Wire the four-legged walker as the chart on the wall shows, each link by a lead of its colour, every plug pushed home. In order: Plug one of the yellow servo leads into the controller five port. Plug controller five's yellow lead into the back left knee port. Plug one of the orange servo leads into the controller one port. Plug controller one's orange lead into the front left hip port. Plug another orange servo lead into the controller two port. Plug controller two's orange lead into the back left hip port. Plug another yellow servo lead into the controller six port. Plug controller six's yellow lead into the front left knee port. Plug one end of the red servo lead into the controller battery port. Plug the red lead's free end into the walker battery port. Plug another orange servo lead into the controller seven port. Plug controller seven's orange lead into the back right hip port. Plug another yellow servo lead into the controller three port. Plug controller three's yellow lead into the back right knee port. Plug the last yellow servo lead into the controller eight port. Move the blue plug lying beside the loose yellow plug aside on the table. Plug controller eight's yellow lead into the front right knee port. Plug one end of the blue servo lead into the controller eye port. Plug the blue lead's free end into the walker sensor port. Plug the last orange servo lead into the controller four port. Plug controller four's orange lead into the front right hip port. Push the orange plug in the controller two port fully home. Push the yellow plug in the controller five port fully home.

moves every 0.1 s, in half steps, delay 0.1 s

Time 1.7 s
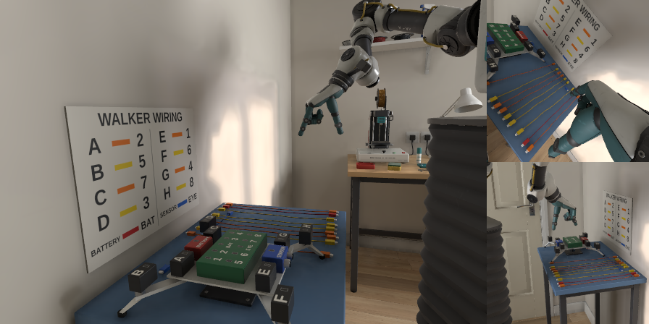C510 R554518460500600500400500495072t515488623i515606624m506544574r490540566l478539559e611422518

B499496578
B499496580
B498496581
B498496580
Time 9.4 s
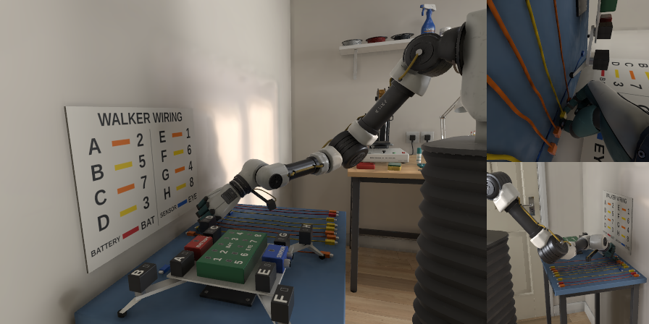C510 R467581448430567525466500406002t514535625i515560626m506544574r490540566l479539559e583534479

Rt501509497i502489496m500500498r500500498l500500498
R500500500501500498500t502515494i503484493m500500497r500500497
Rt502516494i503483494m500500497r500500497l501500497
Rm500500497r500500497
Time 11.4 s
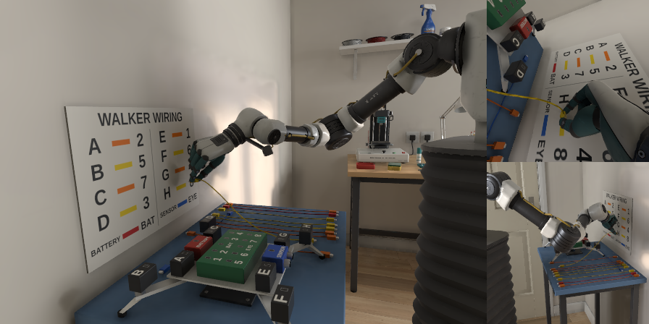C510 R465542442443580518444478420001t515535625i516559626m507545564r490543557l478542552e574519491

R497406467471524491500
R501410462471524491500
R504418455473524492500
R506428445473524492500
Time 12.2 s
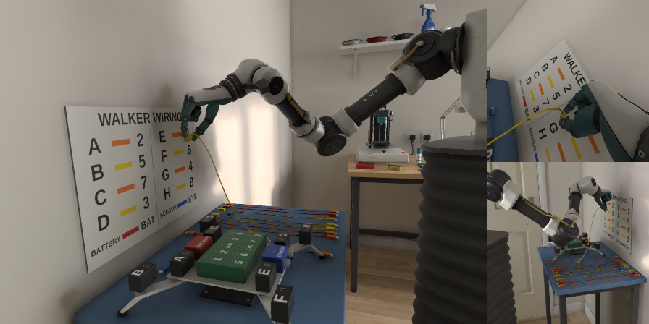C510 R466513423457590500419462456001t515535625i516559626m507545564r490543557l478542552e563523468

R526514420474526490500i501492497
R528518421474524488500
R527520423474524488500
R526522424474524488500
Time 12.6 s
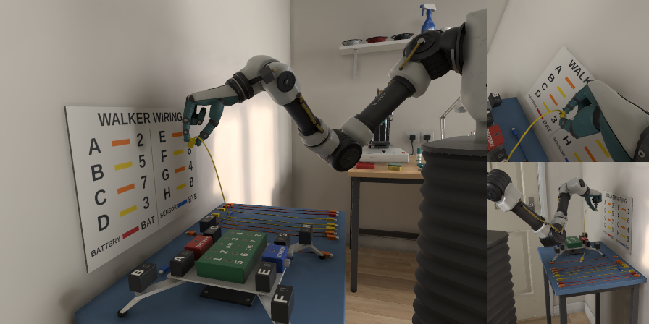C510 R471515406463593490410462478002t515535625i516558626m507545564r490543557l478542552e565530446

R527524423474524488500
R528524421474524488500
R528526419475524486500
R529528417475524486500
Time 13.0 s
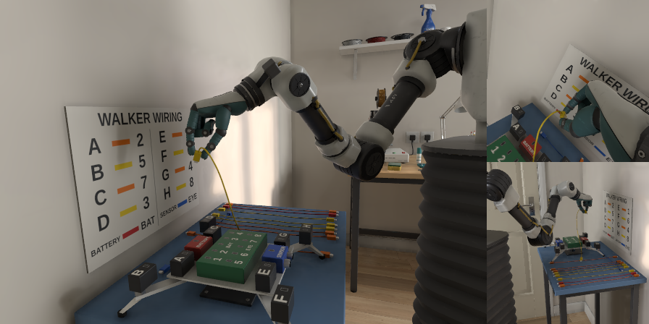C510 R476521390469593478405468500002t515535625i516559626m507545564r490543557l478542552e572533427

R532530416473524486500
R534536415473524488500
R535544419474522488500
R534556425474522488500
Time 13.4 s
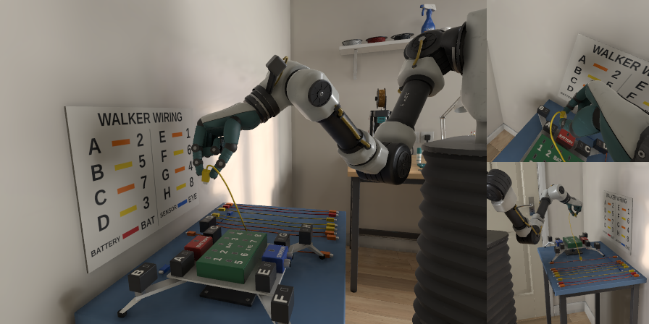C510 R483529370473590465405481524002t515535625i516559625m507545564r490543557l478542552e582533409

R530576454474520488500
R526590486476520489500
R518590513482516491500t501509497
R512574524485512494500
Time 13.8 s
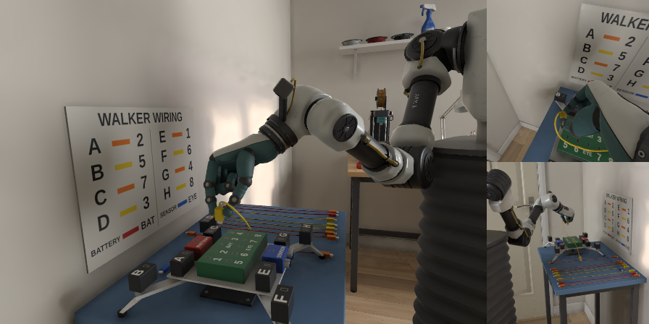C510 R488545362475585454408494540002t515535625i516559625m507545564r490543557l478542552e590538409

R506550519t501508498
R505530510496504499500
R504510501
hold
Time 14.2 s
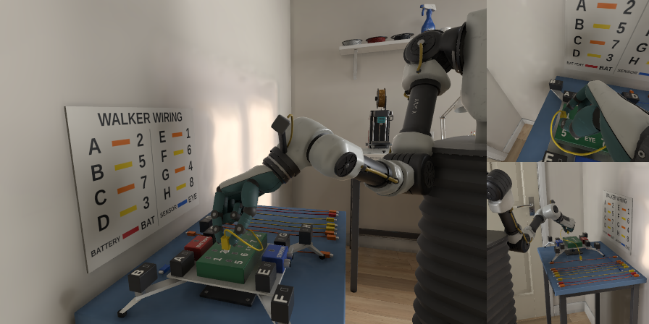C510 R489554365474583451410498544002t515535625i516559626m507545564r490543557l478542552e592540413

hold
hold
hold
hold
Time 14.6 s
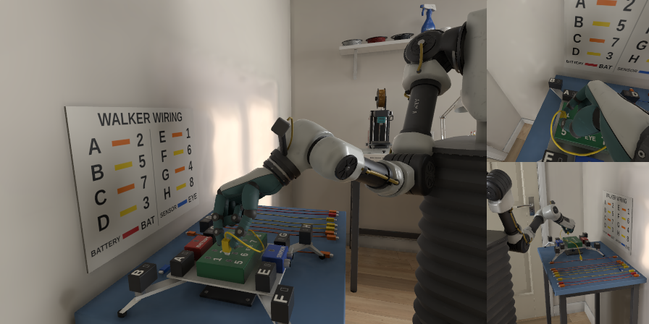C510 R489555365474583451410498544002t515535625i516559626m507545564r490543557l478542552e593541413

R504496501
hold
hold
hold
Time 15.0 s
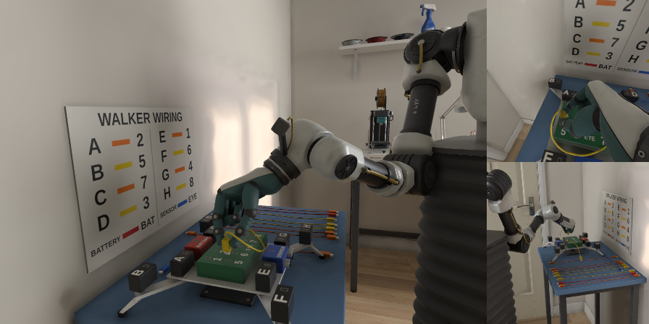C510 R489555366474583451410498544002t515535625i516559626m507545564r490543557l478542552e593541413

hold
hold
hold
hold
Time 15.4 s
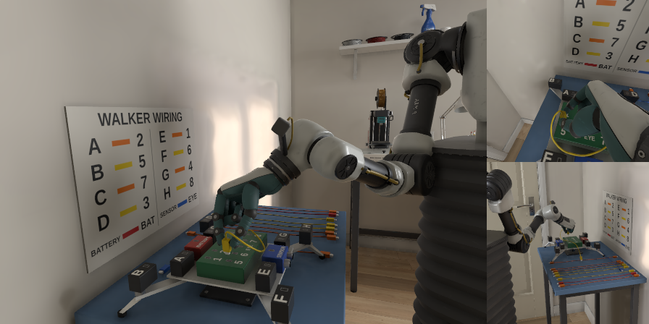C510 R489555366474583451410498544002t515535625i516559626m507545564r490543557l478542552e593541413

hold
R502498501
R502506501498496499500
R501516503497492497500
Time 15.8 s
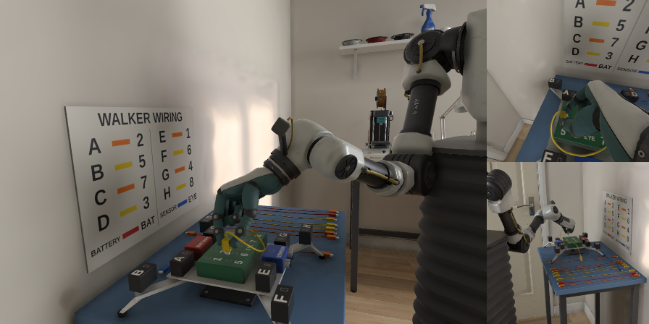C510 R489555366474583451410498544002t515535625i516559626m507545564r490543557l478542552e593541413

R503516503
R503512503
R505506504
R504502506
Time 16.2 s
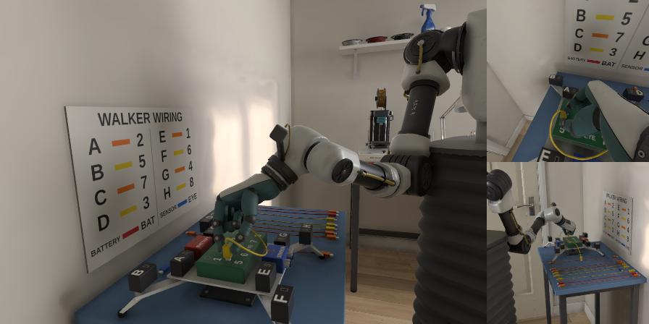C510 R489558366477583448409500541002t515535625i516559625m507545564r490543557l478542552e592542415

Rt501510497i501491498
R504500501t502512496i502490497m500500499
Rt501513495i502488496r500500499
Rt501514495i502486495
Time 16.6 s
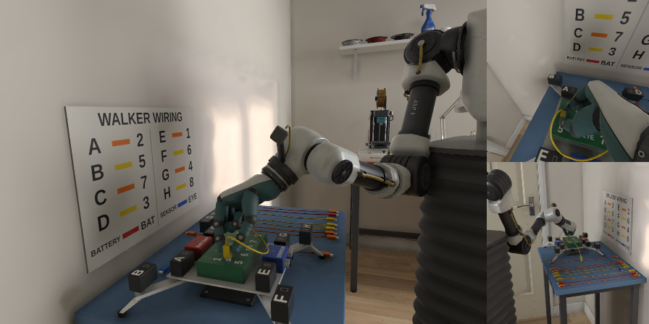C510 R489559367477583449409500541001t515536625i516559626m507545564r490543557l478542552e593542416

Rt501515495i502484494
Rt502524490i504476489
Rt504533484i507467483
R504502500500496500500t504534483i506467482
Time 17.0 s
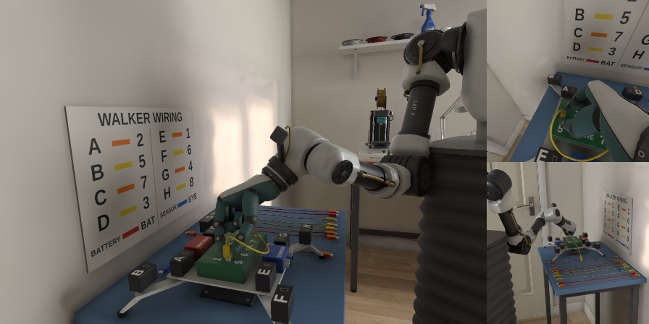C510 R489559367477583449409500541000t515536624i517558626m507545563r490543556l478542551e593542416

R504506500501492503500
R504510500501490503500
R504514500502490501500
R504518500501492498500
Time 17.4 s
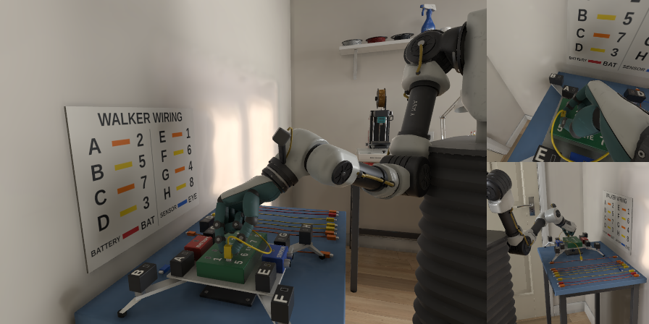C510 R490559367478582448407499537000t514537624i516558626m507545563r490543556l478542551e593543417

R505522498501492498500
R505524498501494498500
R505526498
R506526496503498497500
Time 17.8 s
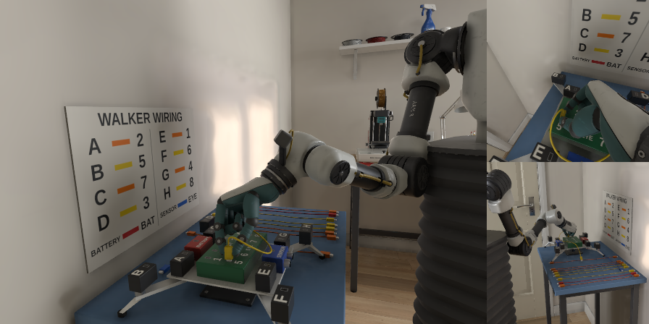C510 R490560367480582446405498532000t517537624i516558626m507545563r490543556l478542551e593543419

hold
hold
hold
R503508497t501517494i503482493
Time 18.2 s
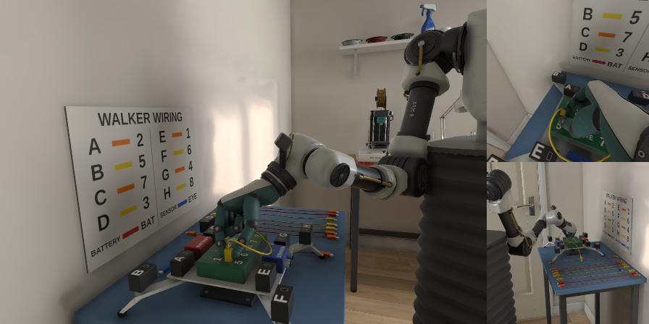C510 R490561367480582447405497531000t517537624i516558626m507545563r490543556l478542551e593543419

R503498497t501500500i500499500
R501496496t500498500i500502500
R503496497t500496500i499504500
R504486501t499495500i499504499m500500502r500499502l500499501
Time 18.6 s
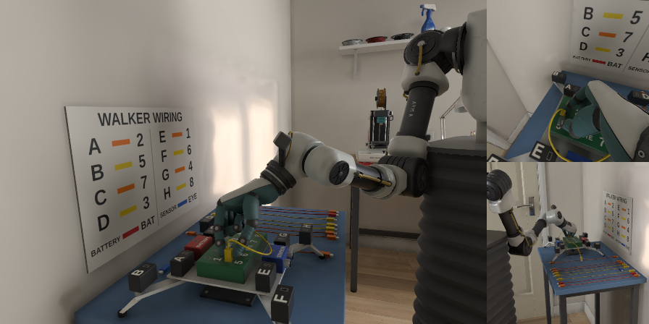C510 R490561367481583447405499531002t517535624i516560626m507545563r490543556l478542551e593543419

R505472510t499495500i499504499m500501504r500499504
R507460533510500497500t498497500i499501500m500500505r500499503l501497504
R512458554520502493500m499499507r500499506l501498505
R513464567528502489500
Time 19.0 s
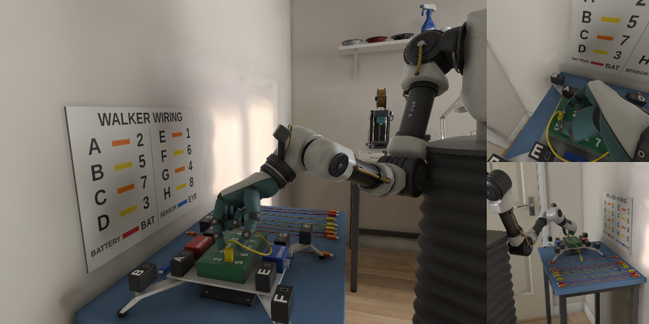C510 R491557370482584449405499531010t516530624i515565625m507545567r490541560l478540553e592543420

R514478571532502489500m500500502r500499505l500500503
R514490570535502487500m500500502r500500502
R514498565535504487500r500500502l501500502
R514502561535504487500
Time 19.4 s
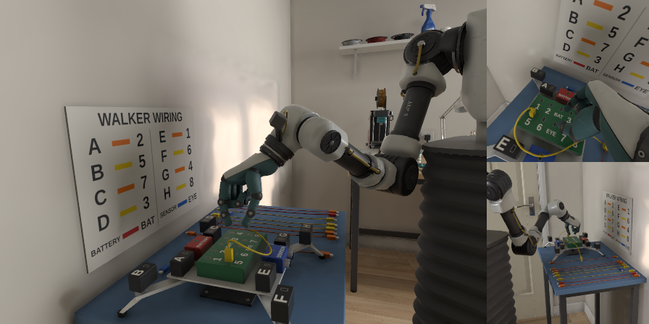C510 R493553384488594468405500533009t515530624i515564626m506544572r490540565l478539558e588543423

R514504561535504487500m500500502l500500501
R514508561533504487500
R516510559533504487500
R518512560533504487500
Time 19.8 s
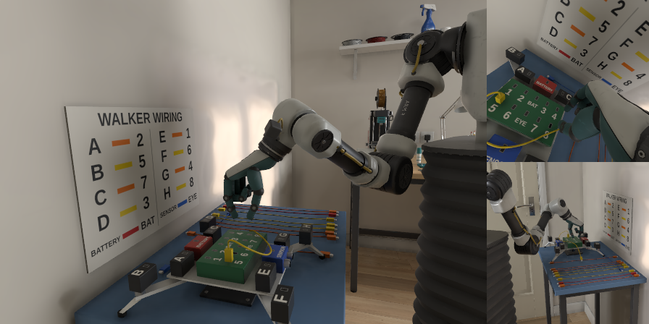C510 R496555398497599490406500535009t515530624i515564626m506544574r490540566l478539559e586542425

R520516561535504487500
R522532560533506487500
R523544552530504488500
R518542532520502493500
